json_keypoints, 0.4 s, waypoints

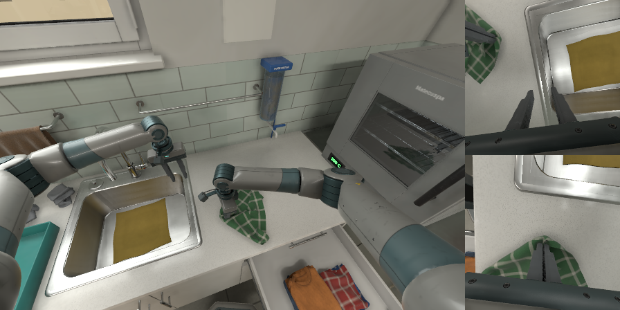R 500 50 943, 0 0 -100, 94 34 0, 2. L 605 260 1055, 3 -10 -99, -34 94 -10, 40. Base. Head 3 45. Camera 138 7 1669, 70 4 -71, 5 -100 0
{"right": {"points": [500.3, 50.2, 1062.6, 489.7, 46.6, 942.6, 510.8, 54.2, 942.6]}, "left": {"points": [601.1, 271.3, 1174.8, 594.7, 287.9, 1052.3, 615.0, 231.3, 1058.5]}, "base": [0.0, 0.0, 0.000], "head": [0.054, 0.784]}

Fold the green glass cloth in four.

{"right": {"points": [502.1, 51.5, 1057.6, 484.3, 45.1, 937.6, 519.5, 58.0, 937.6]}, "left": {"points": [601.1, 271.1, 1174.8, 594.7, 287.7, 1052.3, 615.0, 231.1, 1058.5]}, "base": [0.0, -0.1, 0.000]}
